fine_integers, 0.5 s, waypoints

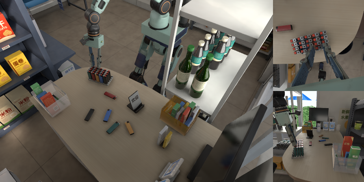R 568 -86 107, 21 9 -97, 33 -94 -1, 29. Base. Camera 1054 640 866, -49 -40 -77, -64 77 0
56754,-8608,10657,-30290,-5136,-3465,2873,0,0,0

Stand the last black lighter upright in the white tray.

64559,-2266,14816,-29441,-5230,-6200,3379,12,4,1
